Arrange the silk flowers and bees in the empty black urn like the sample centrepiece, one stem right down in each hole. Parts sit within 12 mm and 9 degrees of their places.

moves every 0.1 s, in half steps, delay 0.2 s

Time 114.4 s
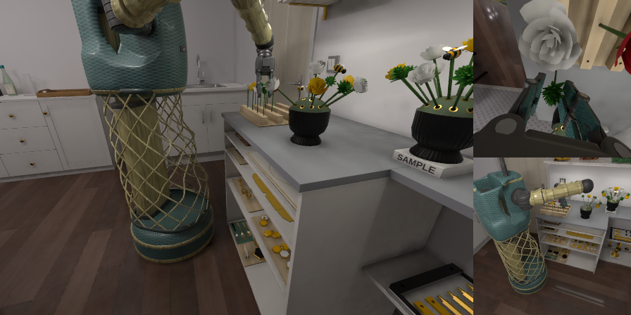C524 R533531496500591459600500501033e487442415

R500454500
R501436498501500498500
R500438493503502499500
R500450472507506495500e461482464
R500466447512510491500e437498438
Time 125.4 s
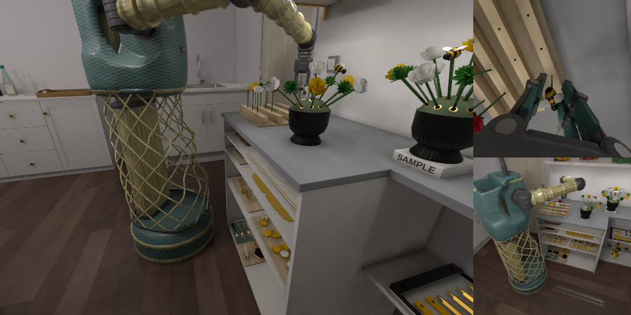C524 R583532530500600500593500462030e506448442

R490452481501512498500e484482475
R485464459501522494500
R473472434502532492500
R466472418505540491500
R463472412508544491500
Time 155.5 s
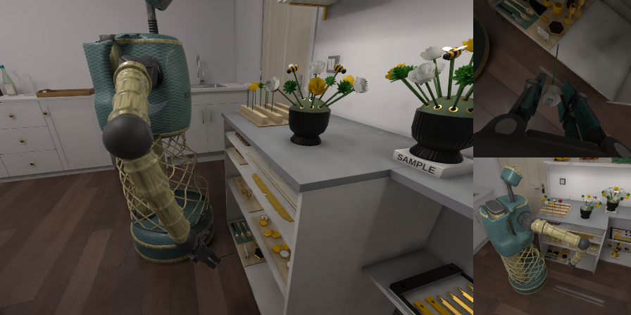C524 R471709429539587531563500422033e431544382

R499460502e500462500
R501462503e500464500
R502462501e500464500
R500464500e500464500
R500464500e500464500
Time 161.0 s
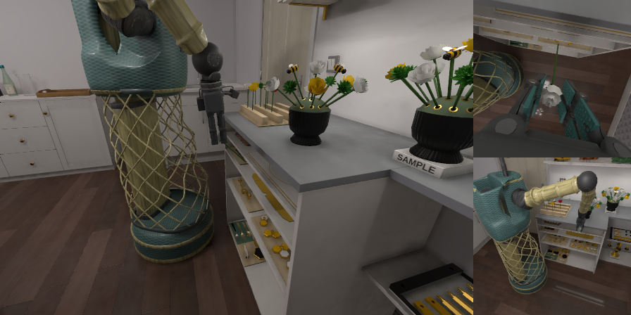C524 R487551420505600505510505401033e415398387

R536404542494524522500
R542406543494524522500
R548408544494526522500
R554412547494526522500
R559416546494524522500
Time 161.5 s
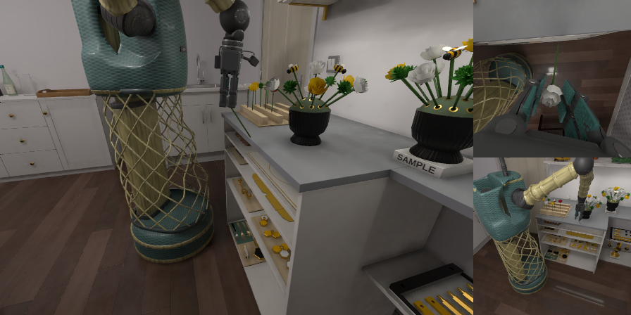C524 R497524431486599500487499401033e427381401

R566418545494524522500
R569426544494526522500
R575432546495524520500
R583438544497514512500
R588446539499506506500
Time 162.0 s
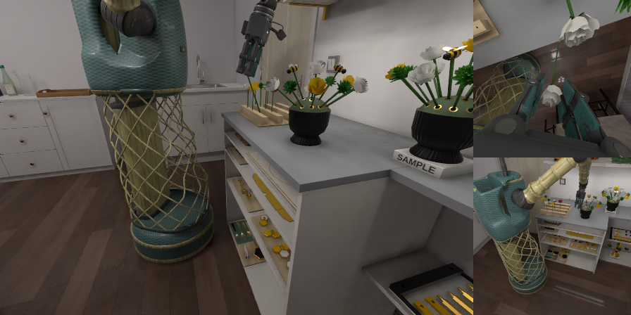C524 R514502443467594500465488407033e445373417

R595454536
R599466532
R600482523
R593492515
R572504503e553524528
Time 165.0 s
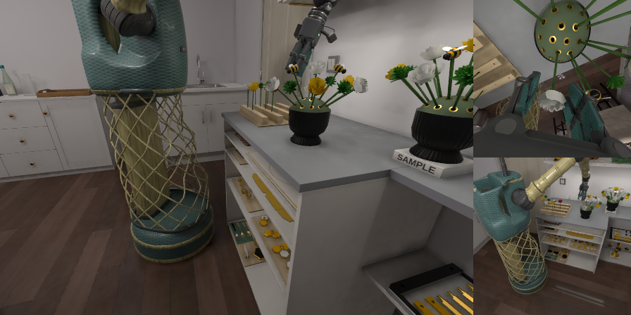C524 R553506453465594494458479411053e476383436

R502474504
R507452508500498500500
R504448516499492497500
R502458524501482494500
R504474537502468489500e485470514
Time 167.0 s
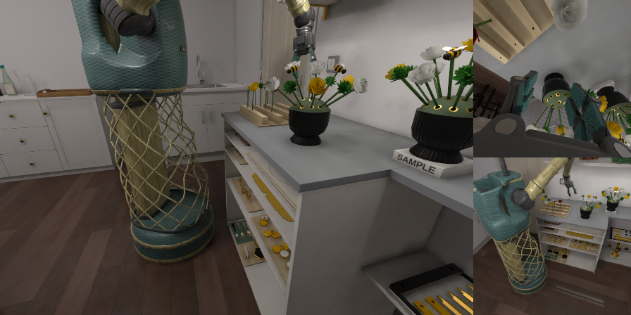C524 R575510496498588453586478455062e496387470

R542524555486452524500e539542569
R540518551488458525500e535542559
R534512541491466520500
R525506528494476515500
R514500515498488508500
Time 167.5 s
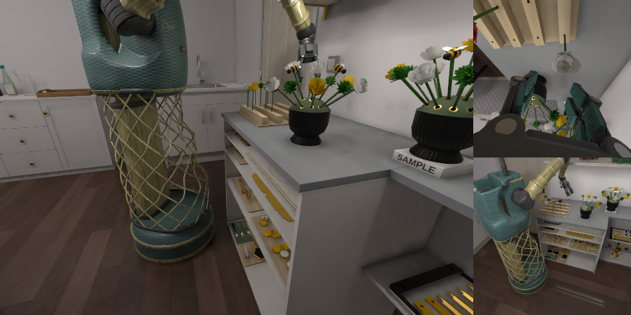C524 R585515509500582443600495493062e505396484

hold
R498500499500500500500
R498500499
R500504500
R500518500
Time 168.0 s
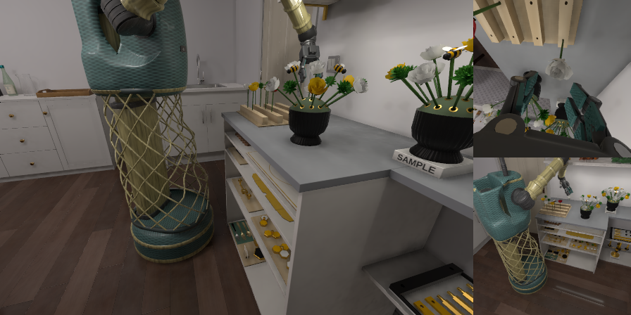C524 R588516512500581441600500501062e508400488

R499536497
R500548496
R499554497
R500548500
R500536500500500500470
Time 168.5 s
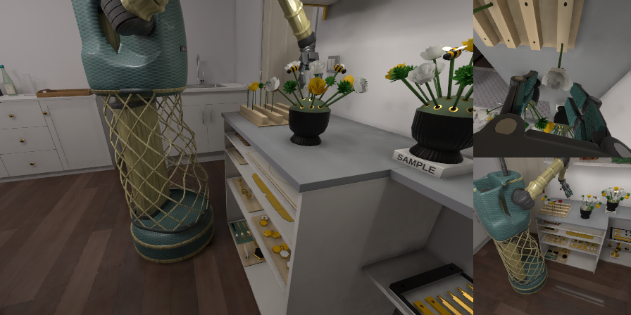C524 R588526511500581441600500501062e510406489

R500520500
R500508500
R499502502
hold
hold
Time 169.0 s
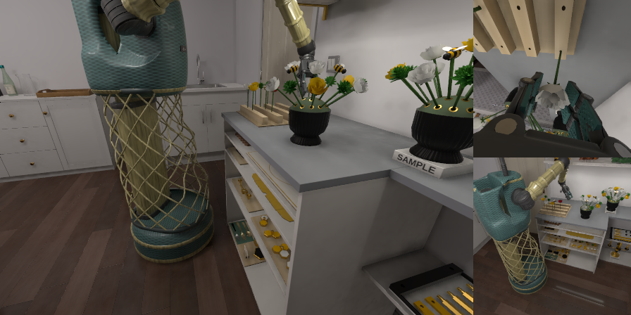C524 R588531511500581441600500501039e512410489

hold
hold
hold
R498478499
R498452499
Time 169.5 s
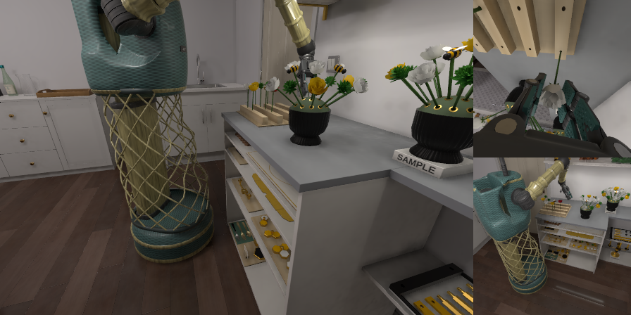C524 R588531511500581441600500501033e512410489

R499434497500498500500e480454495
R496436491500496500500
R493448468500492500500
R489464443501484503500
R490466418500476507500
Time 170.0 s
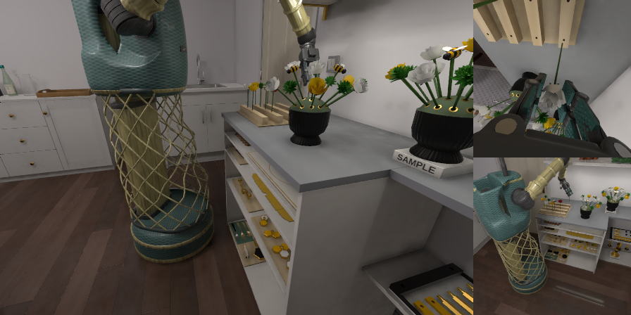C524 R587516508503581441600500505033e507399485

R489460403501474510500
R486460400501472510500
R488460401501472510500e449460420
R489462399499472509500
R489462399499470509500
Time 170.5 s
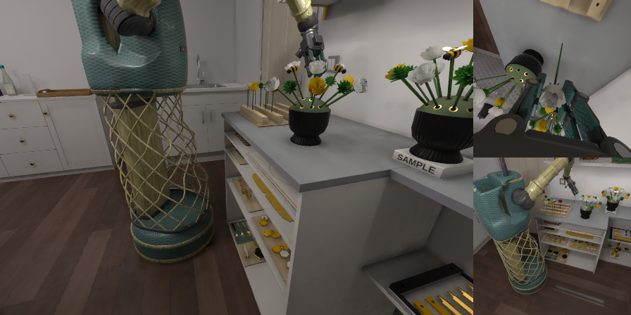C524 R584506483511582444595508529033e495388464

R489462399499470509500
R489462399498472511500
R491464407497474512500
R495470421497478512500
R502476441497484512500
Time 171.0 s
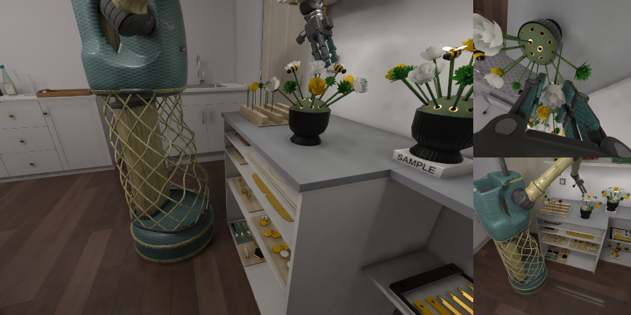C524 R581496455518583447582517554033e480382442

R504482461499490513500
R504490481
R502496497499498502500
hold
hold
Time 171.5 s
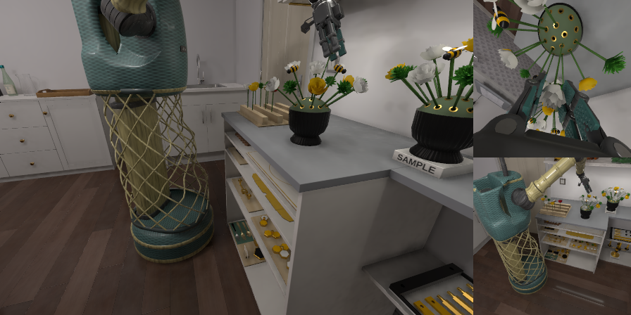C524 R582492445515584448576524561033e477383436

hold
R507504495
R511508488
R509516489
R505522491
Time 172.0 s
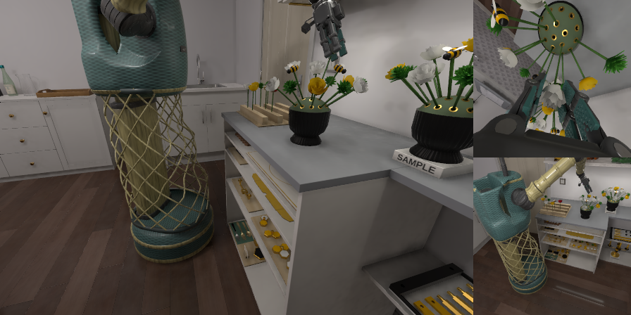C524 R583493444515584448575524561033e477384436

R503526495497500505500
R503530502496500511500
R508538507495500516500
R510542506493500519500
R507532504494498515500
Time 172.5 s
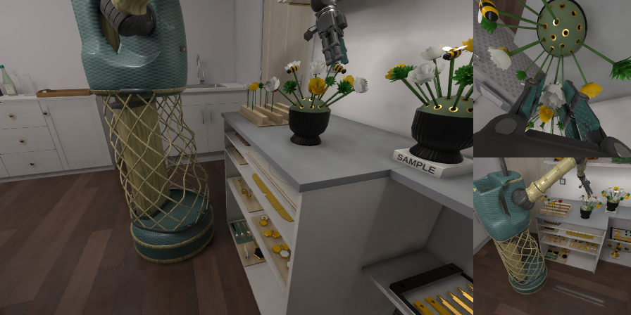C524 R584501443509584446573531560033e484389439

R503520502497500510520
R503510502
R505506503
hold
hold
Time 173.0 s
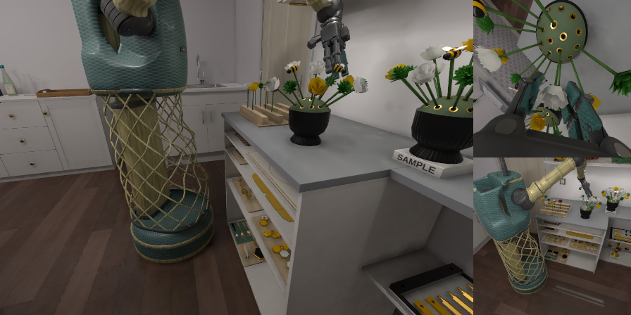C524 R586507444502583444570539559053e489394442

hold
hold
hold
hold
R496482519
R491464536e492470521
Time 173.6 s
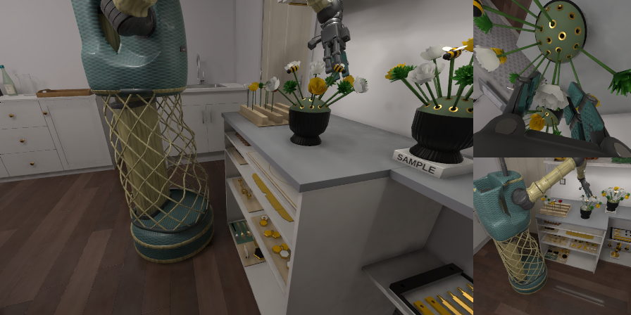C524 R586507444502583444570539559053e489395443

R482460547498502496500e490462525
R474472552496506491500e489464524
R462496559496514479500
R449516565498522471500
R446520573504532470500
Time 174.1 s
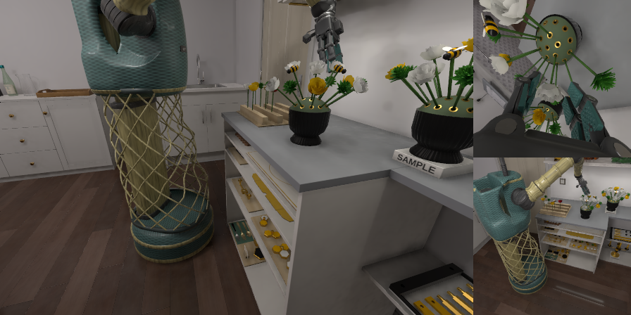C524 R582500453504582442573537558053e487387447

R450518582512542472500
R460516585520548477500
R465514584524550482500
R465516581523550483500
R463518585519552483500
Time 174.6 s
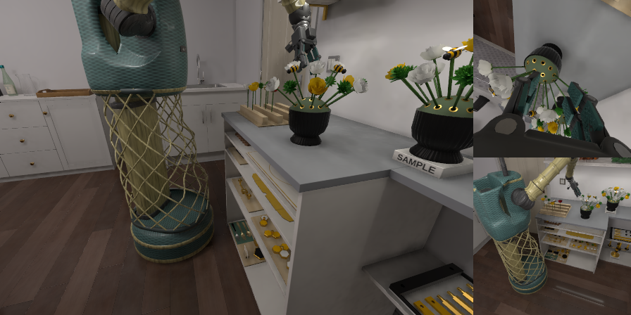C524 R569505474508584446594511531053e486381454

R462516586518554485500
R464514586519554488500
R464516583518554489500
R464516583517554491500e508498526
R463516585516556493500e509498528
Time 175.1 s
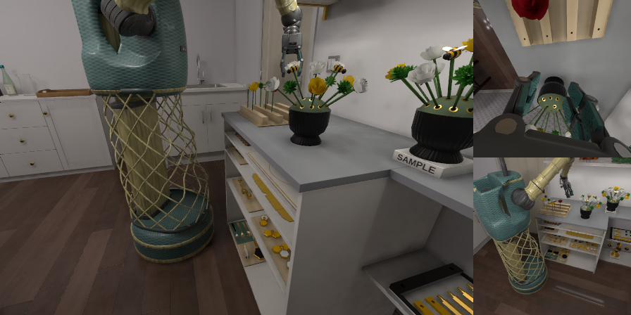C524 R558510499497593462597494477053e489381460

R462514586515556495500e510500527
R463514585514556496500e511500525
R465516581513556498500e512502528
R465516581512556500500
R468514576511552502500
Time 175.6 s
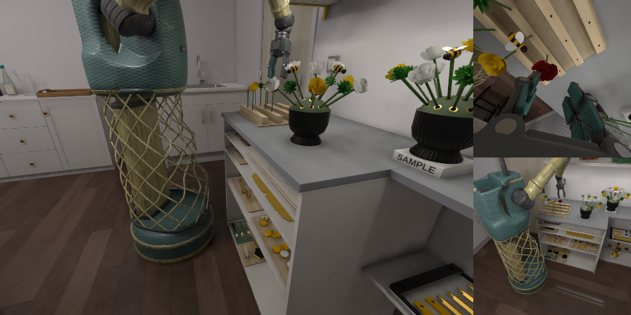C524 R548514522488597479572494431053e492381469

R474510561508542502500
R482506543505530503500
R491504523503516502500
hold
hold
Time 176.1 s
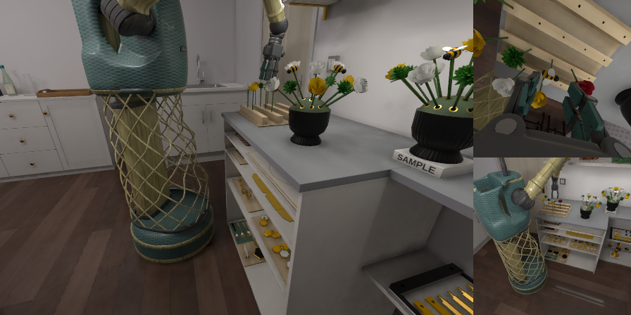C524 R541517538481598491541499409053e494381474

hold
R501518503
R501540503
R501554503
R501554503
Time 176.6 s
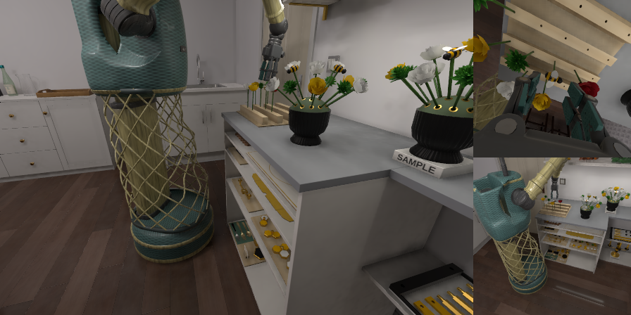C524 R540520539480598492539501408053e496384475

R499546502e518520517
R498536499499500497475e512514516
R497522501e508510507
R498510499500500500500e503506502
R501502498
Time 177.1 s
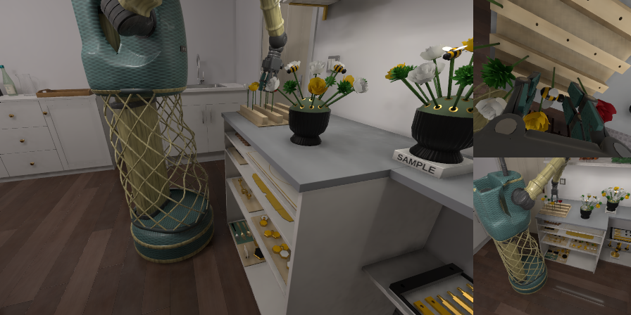C524 R541532539481598492539500408053e500389478

hold
hold
hold
hold
R500502500500500500496
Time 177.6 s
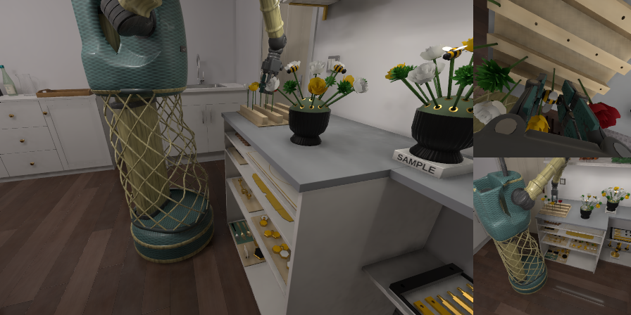C524 R540533539481598492539500408031e501390478

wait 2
R500478500
R500452500
R499436497500498500500
R495438493502492501500
R493448480502478504500
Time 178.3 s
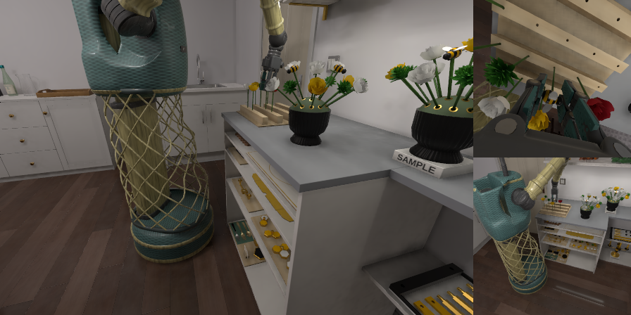C524 R541528539481598492539500408030e498387477

R490464464501464505500e479488460
R487474451503454506500e481494452
R485476445505446507500e480500442
R489478443505444507500
R495480441503444506500
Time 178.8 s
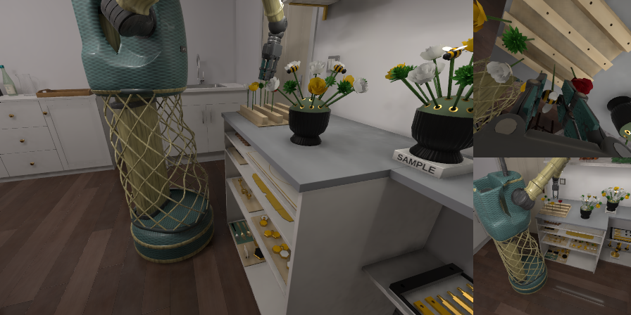C524 R538515530480597489565504424030e491382463

R506482441503442506500
R514482443501444505500
R521484443502444504500
R529484443501442503500e484508460
R532484440501442503500e483506465
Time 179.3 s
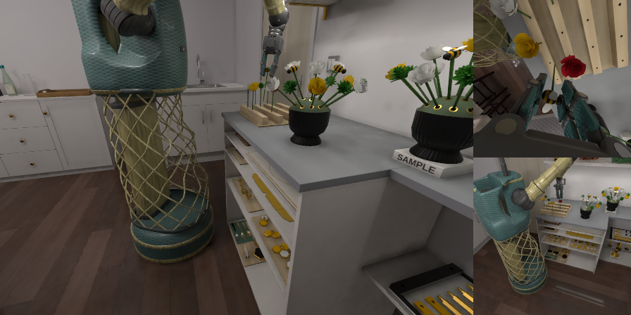C524 R538510516482597482593510464030e487384450

R534484441499444502500
R536484442498442503500
R536484442497442505500
R536484442497444505500
R536484442494444506500
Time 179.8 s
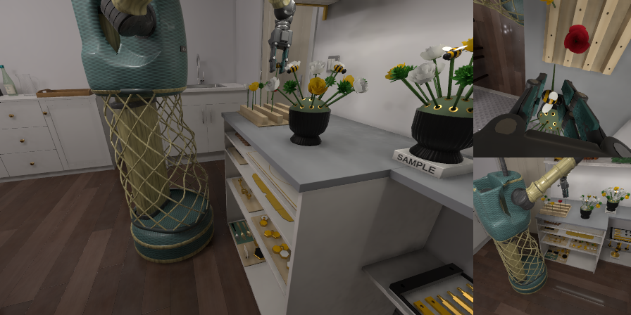C524 R548505498492596475596514523030e481388437

R536484442494442506500
R537484443493442508500
R536484442492444509500
R536484442492444509500
R536484445491444511500
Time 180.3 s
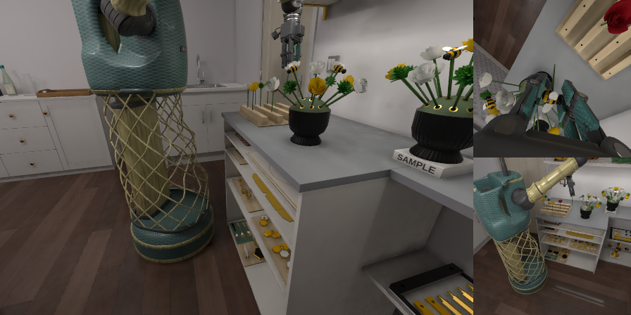C524 R558501481501595468569522569030e477391429

R537482443490444510500
R533484450490450510500
R529486454490456510500
R523488465492466507500
R516492477494476506500
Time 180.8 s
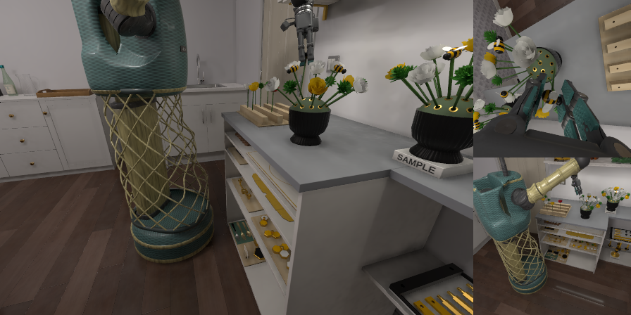C524 R568497466508592462525535590030e474393424

R507496488496488502500
hold
hold
R501498503500500500500
hold
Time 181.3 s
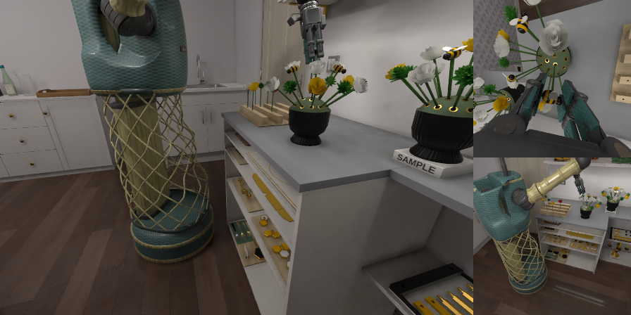C524 R571495461511591460510539592030e474393423

R502504501
R502508501
R504516498
R506522494
R502526492
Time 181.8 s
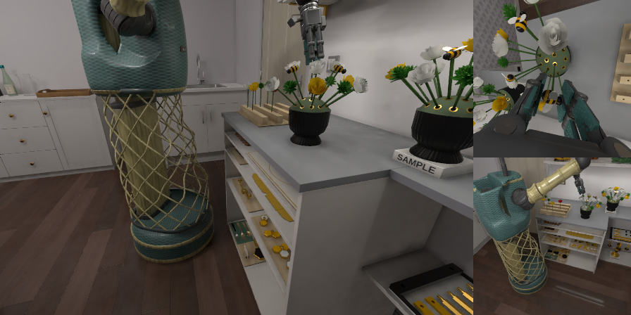C524 R571497461511591460510539592030e475394423

R498528492
R496532491497500501500
R496532491
R497526494497500501500
R498516496497500501522
